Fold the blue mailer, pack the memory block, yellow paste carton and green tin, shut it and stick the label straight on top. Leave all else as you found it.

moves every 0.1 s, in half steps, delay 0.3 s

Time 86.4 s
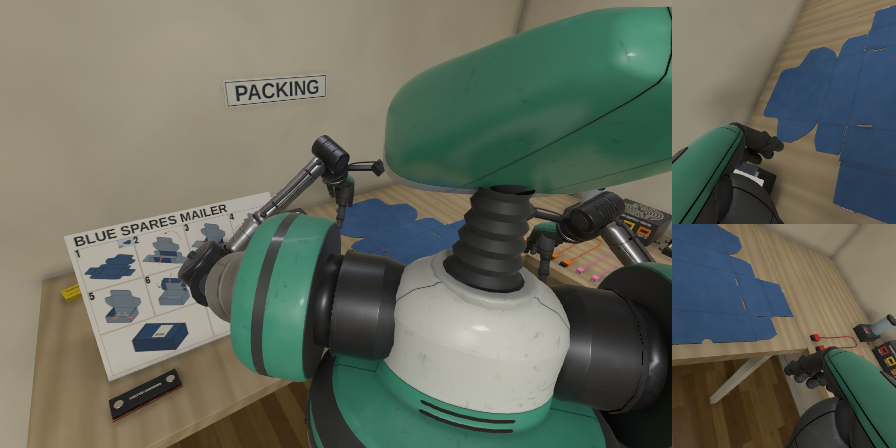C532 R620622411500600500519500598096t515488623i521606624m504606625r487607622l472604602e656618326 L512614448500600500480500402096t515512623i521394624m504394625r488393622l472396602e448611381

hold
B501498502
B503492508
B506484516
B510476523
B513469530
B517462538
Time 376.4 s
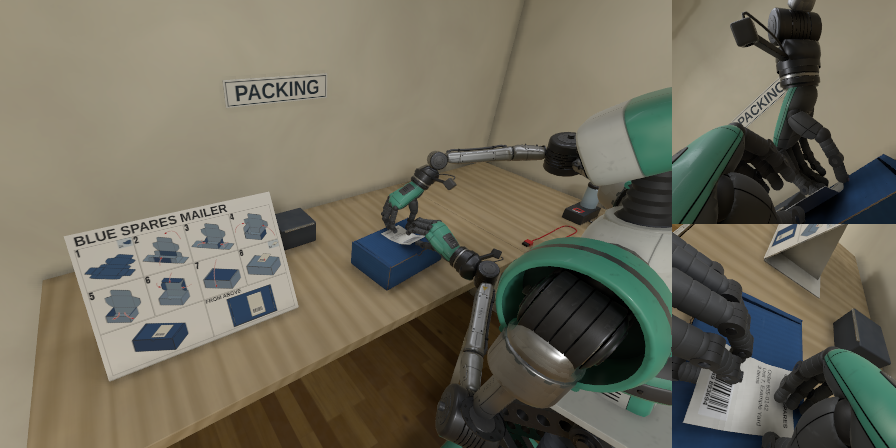C532 R556641477506600503406506467030t515524624i521569625m504570625r488571622l473572609e657579476 L565637459444550566532587462023t515474625i521435625m504436625r488435621l473433609e568657340

Ri500513502
Ri500514502 L495502504
L494502506
hold
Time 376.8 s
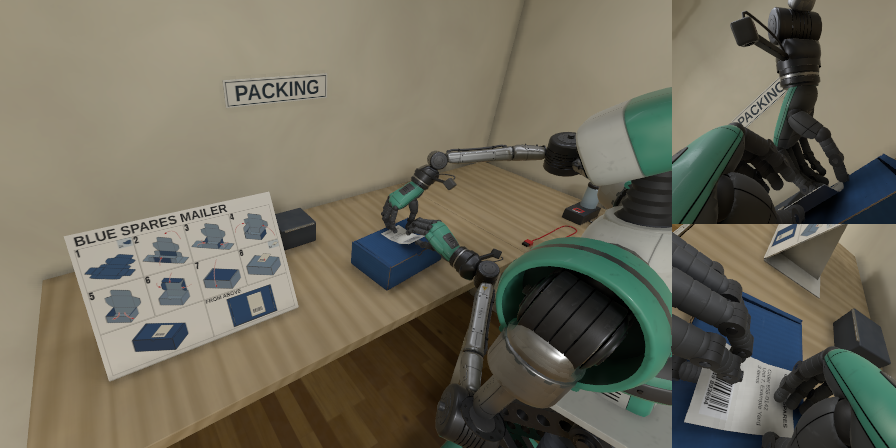C532 R556641477506600503406506467030t515524624i521569625m504570625r488571622l473572609e657579476 L565637459444550566532587462022t515473624i521435625m504436625r488435621l473433609e568657340

Rm500507503 L497502503t501500500
Lt501501500
hold
Ri501514501 L499502498
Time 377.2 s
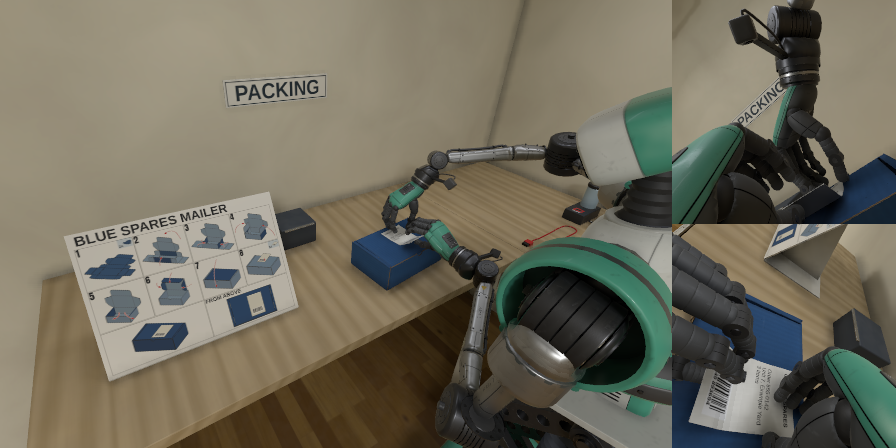C532 R556641477506600503406506467030t515524624i521569626m504570625r488571622l473572609e657579476 L565637459444550566532587462022t515472624i521435625m504436625r488435621l473433609e568657341

Ri501515501 L507502489
L512500484
R502524499500500494500 L517496480
R502524499 L522494476t499498499
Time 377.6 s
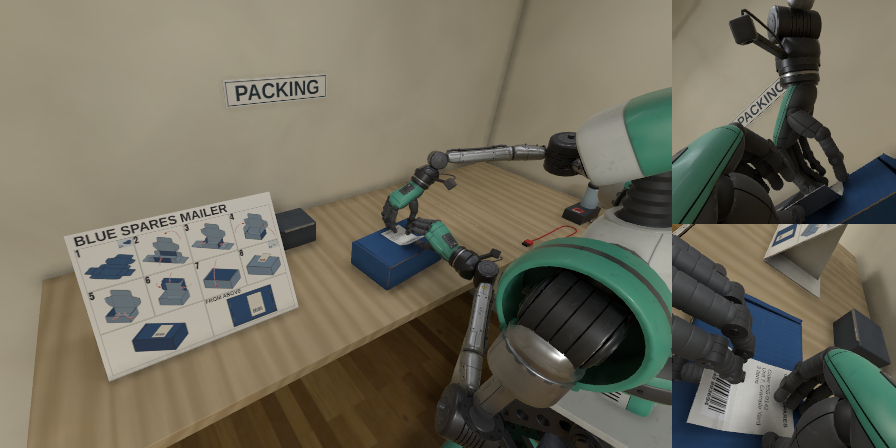C532 R556641477506600503406506467030t515524624i521569626m504570626r488571622l473572609e657579476 L565637459444550566532587462024t515474625i521435625m504436625r488435621l473433609e568657340

Ri499513501 L521494475t499497499
Ri499510501 L519494473
Rm499507502 L506498473
Ri499507501 L482498462t500498500
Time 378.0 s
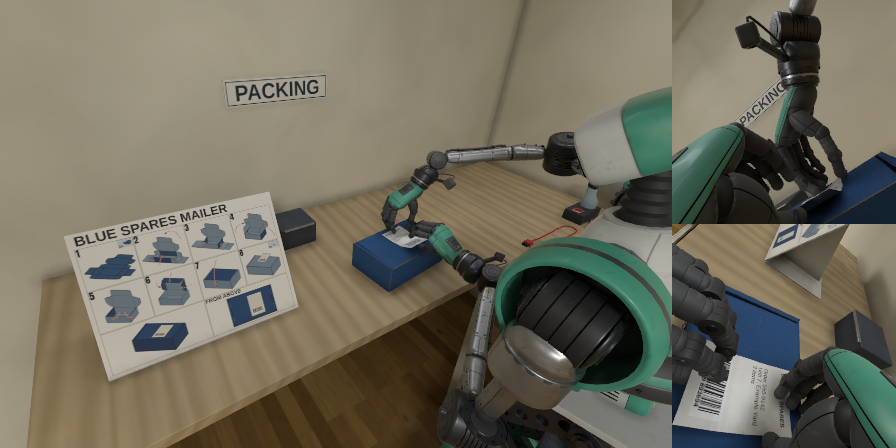C532 R556641477506600503406506466032t515524624i522573626m505570626r488571622l473572609e657579476 L567638456444549566532587462025t515476625i521435625m504436625r488435621l473433609e569657338

Ri499506500 L453496443e458490438
Ri499505500 L432494429e442480420
Ri499504500 L424492423e439470410
Ri499503501m499505502 L442492440
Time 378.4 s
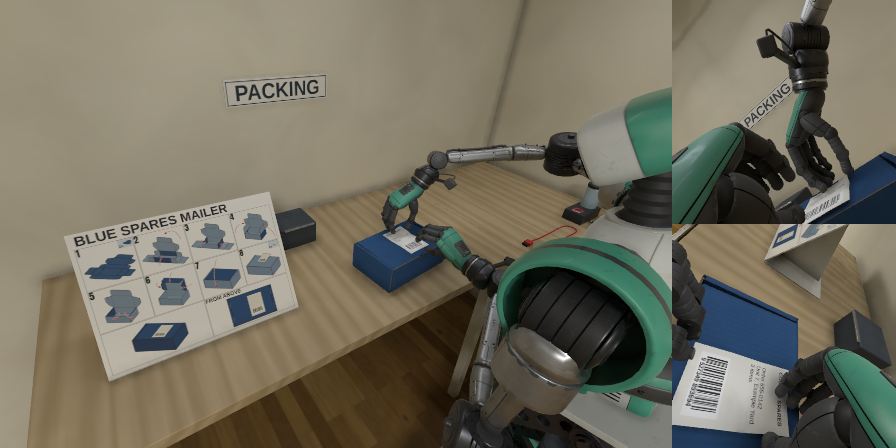C532 R556641477506600503406506466034t515524624i522575626m504571626r488571622l473572609e657579476 L569636448444550567532587462023t515473624i521435625m504436625r488435621l473433609e569657332

Ri499503501 L473496473
Ri499502501
Ri499502501m500506502
Ri499501501
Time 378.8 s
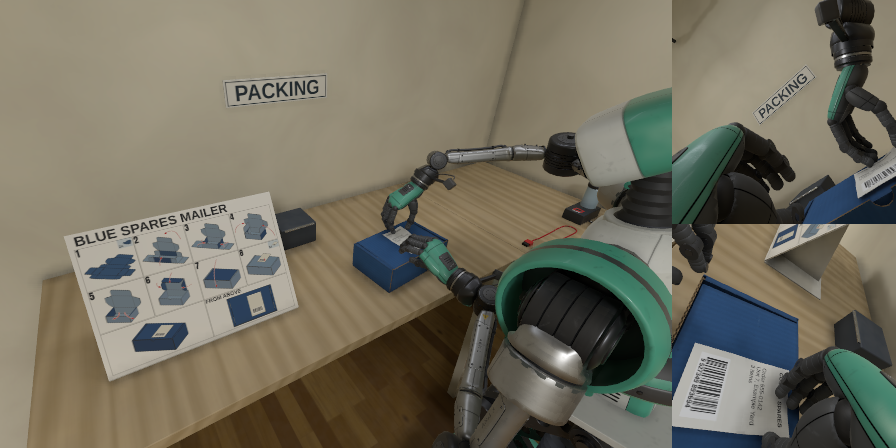C532 R556641476506600503406506466033t515524624i521574625m504570625r488571622l473572609e657579476 L555634433445550567532587462021t515471624i521435625m504436625r488435621l473433609e557652315

Ri499500501
R504524505i499500501
R503510503i499499501
R506498498500498494500i499499500
R517494482501496496500m500504501
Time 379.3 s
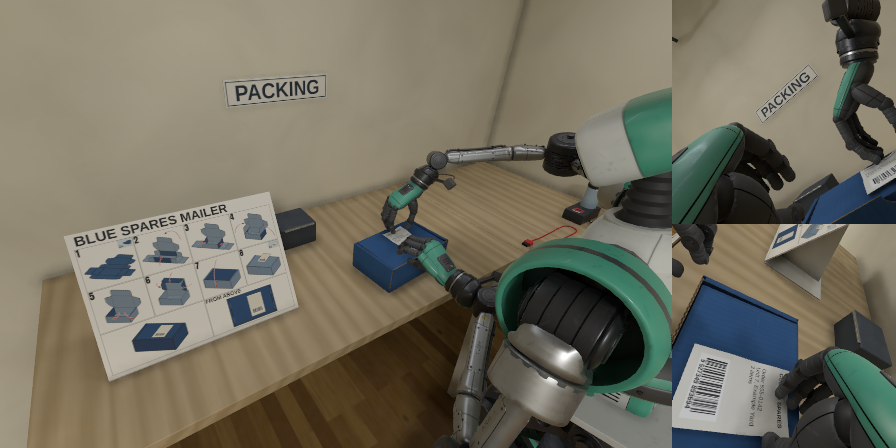C532 R556641476506600502406506466033t515524624i521573626m504571626r488571622l473572609e657579476 L555634432444550566532587462021t515471624i521435625m504436625r488435621l473433609e557651314

R531494463i500498499m501502501
R534498460i501498499m501499500e530484501
R529506466m500496498e525486501
R517514480m500495498
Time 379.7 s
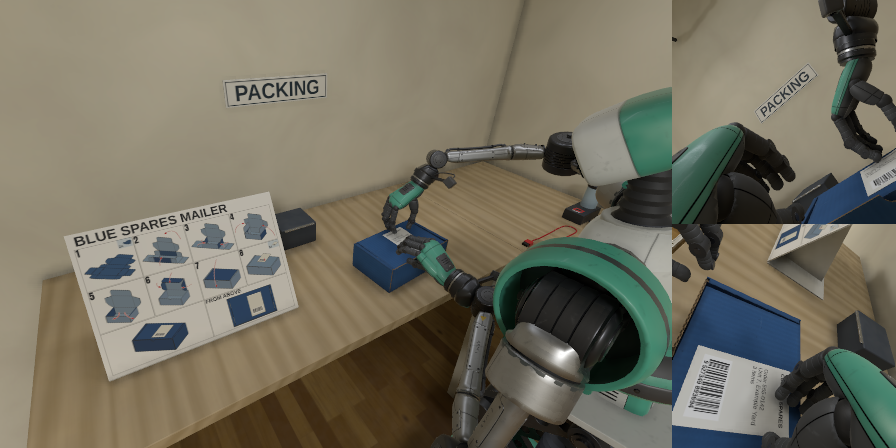C532 R557640475508600502407508465034t515524624i520572626m503575627r488571622l473572609e658579476 L554634433444550566532587462021t515471624i521435625m504436625r488435621l473433609e557651314

R506518494 L498502501
R500514500
hold
Ri500502501m500500501
